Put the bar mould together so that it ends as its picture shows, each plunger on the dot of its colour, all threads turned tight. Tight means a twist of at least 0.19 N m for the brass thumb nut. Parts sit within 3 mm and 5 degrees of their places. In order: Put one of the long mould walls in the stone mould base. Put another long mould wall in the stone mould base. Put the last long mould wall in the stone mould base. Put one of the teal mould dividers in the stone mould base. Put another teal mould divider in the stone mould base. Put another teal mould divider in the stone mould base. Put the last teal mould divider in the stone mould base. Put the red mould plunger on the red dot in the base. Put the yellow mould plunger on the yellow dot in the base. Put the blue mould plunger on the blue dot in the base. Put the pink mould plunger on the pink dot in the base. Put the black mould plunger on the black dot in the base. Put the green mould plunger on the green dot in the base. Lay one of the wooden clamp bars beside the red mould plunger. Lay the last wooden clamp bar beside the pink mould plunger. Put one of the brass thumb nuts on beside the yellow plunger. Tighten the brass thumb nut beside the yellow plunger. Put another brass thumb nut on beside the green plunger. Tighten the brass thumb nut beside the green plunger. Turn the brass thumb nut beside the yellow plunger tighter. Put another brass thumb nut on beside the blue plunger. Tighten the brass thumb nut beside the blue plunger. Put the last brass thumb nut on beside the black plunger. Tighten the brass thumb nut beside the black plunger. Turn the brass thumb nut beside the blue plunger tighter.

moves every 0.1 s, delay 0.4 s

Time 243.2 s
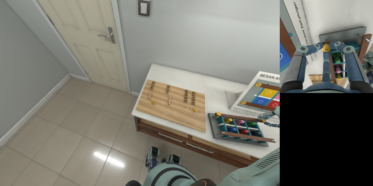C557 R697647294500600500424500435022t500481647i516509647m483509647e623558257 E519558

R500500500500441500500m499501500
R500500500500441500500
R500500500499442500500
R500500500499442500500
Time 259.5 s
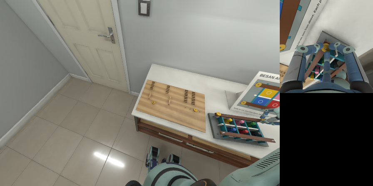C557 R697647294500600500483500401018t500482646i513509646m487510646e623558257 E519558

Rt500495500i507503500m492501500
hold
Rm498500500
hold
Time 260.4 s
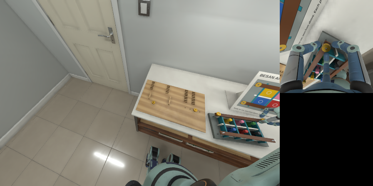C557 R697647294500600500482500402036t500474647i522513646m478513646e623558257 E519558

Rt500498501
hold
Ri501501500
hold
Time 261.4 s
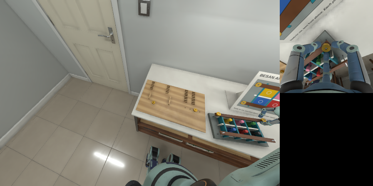C557 R697647294500600500513500401029t500478646i519511647m480511647e623558257 E519558

Rt500509496i487493493m512493493
Rt500518490i477487485m522487485
Rt500523486i471483478m528483479
Ri472484479
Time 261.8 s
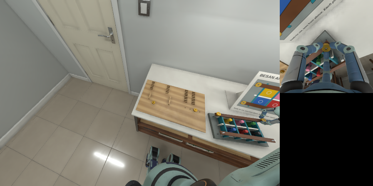C557 R697647294500600500513500401022t500481647i516509648m484509648e623558257 E519558

R500499500500502500500i473483480
R499499500500512500500t500519489i476485483m524485483
R500499500500522500500t500515493i482487488m519488488
R500499500500526500500
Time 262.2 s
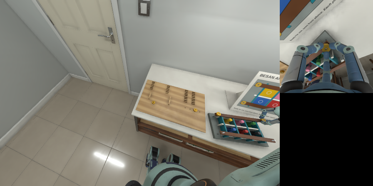C557 R697647294500600500513500401018t500483646i514509646m486509646e623558257 E519558

R500499500500526499500t500517492i478488487m518485488
R500499500500517499500t500519490i474489484m519482485
R501499500500506500500t500522488i471489481m520479483
Rt500523487i469489480m520477482
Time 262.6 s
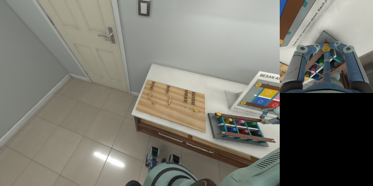C557 R697647294499600500486500401018t500482646i516506646m488511646e623558257 E519558

Ri469490480m519476482
Rt500522487
hold
Ri469491480m519474482
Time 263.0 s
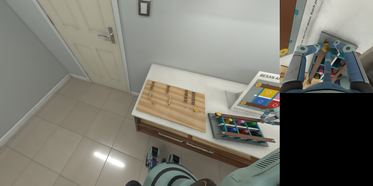C557 R697647294500600500471500404018t500482646i516505646m490512645e623558257 E519558

R501499500
Ri468491480m518473482
hold
Rt501522488i468492480m517472482
hold
Rt501522488i468492480m517471481
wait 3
Rt501519490i474491484m519477483
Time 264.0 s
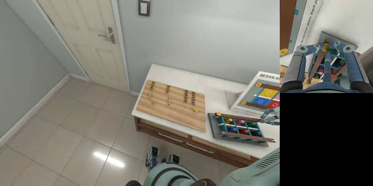C557 R697647294500600500471500404018t500482646i515507646m489512646e623558257 E519558

Rt500508496i488497495m508491495
Rt500499500i501500500m499500500
Rt500497500i502501500m497501500
Rt500496500i503502500m496501500
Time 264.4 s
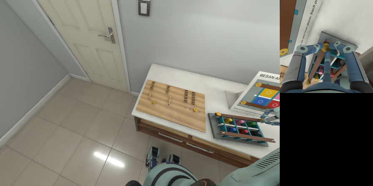C557 R697647294500600500471500404018t500482646i515508646m489511646e623558257 E519558

Rt500493500i507505500m492501500
Rt500495500i506504500m491500500
Ri504503500
Rm497499500
hold
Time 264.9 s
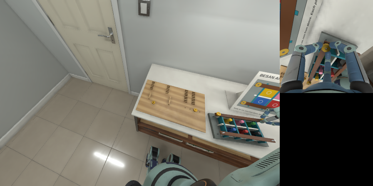C557 R697647294500600500471500404026t500478646i518509646m485514646e623558257 E519558

hold
R500500500500478500500t500501500i498499499m501499500
R500500500500460500500t500504499i493497498m506497498
R500500500500471500500t500501500i497499500m502499500
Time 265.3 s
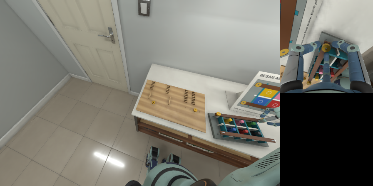C557 R697647294500600500471500404036t500474646i523513647m477513646e623558257 E519558

R500500500500489500500t500504499i494497498m506497498
Rt500499501i503502501m498501501
hold
hold
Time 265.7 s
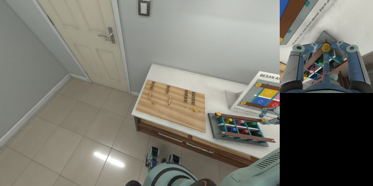C557 R697647294500600500508500400029t500476646i519511645m481511645e623558257 E519558

Rt500504500i497498501m503498501
Rt500505500i497498500
Rt500505500i496497500
Rt500505500i496497500m505497500
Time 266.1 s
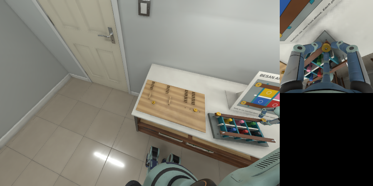C557 R697647294500600500510500401032t500476647i521512646m479512646e623558257 E519558

Rt500505500i496498500m505497500
Rt500501500i499500500m501499500
Rt500509496i489494494m511493494
Rt500518490i478487486m522487485
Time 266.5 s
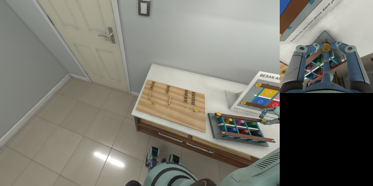C557 R697647294500600500510500400023t500481647i517510647m483510647e623558257 E519558

Rt500524486i472484480m529483479
Rm528484480
Rt500522487
hold
R500499499500506500500m527483480
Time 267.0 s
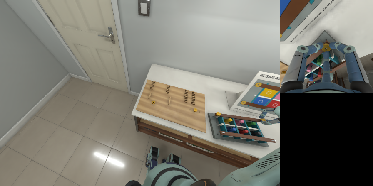C557 R697647294500600500510500400018t500483646i515508646m485509646e623558257 E519558

R500499499500518500500
R500499500500526500500
R500499500500527500500
R500499500500521500500i472487481m523480481
R501499499500511500500i470489481m521478482
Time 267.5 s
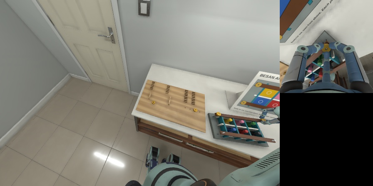C557 R697647294500600500497500400018t500483646i516507646m486510646e623558257 E519558

R501499499i469491481m519476482
hold
hold
Ri469492481m518474482
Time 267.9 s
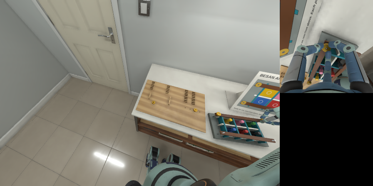C557 R697647294500600500469500405018t500483646i517505646m490513645e623558257 E519558

hold
Ri468493481m518473482
hold
Rt501522487m517472481
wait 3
Rt501523487i470492481m517472481
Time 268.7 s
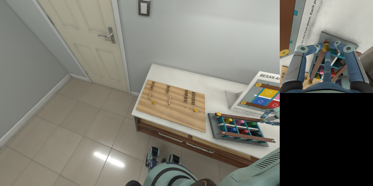C557 R697647294500600500469500405018t500483646i516507646m489512646e623558257 E519558

hold
Rt501514493i482493490m513483489
Rt500503499i497498499m502497499
Rt500498500i502500500m499501500
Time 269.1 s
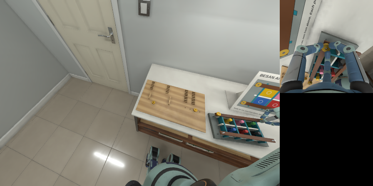C557 R697647294500600500469500405018t500482646i515508646m488511646e623558257 E519558

Rt500497500i503502500m497502500
Rt500494500i506504500m493503500
Rt500493500i506504500m491501500
Rt500496500
